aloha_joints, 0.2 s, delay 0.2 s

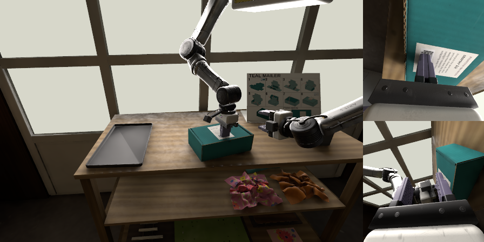R joints -3 35 -124 83 -121 -62 32, -123 -90 174, 34 92 -18, -7 -17 -98, 50. L joints -29 17 -88 84 -31 -69 80, -207 29 93, 0 0 -100, 34 94 0, 0. Torso joints 689. Base. Camera -778 -388 480, 56 71 -43, 78 -63 -2
[-0.514, 0.301, -1.538, 1.470, -0.543, -1.205, 1.398, 0.00, -0.050, 0.608, -2.160, 1.448, -2.107, -1.089, 0.561, 0.54, 0.689, 0.000, 0.000, 0.000]

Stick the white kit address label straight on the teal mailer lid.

[-0.571, 0.354, -1.541, 1.653, -0.571, -1.324, 1.353, 0.43, -0.051, 0.609, -2.160, 1.449, -2.107, -1.089, 0.561, 0.54, 0.689, 0.000, 0.000, 0.000]
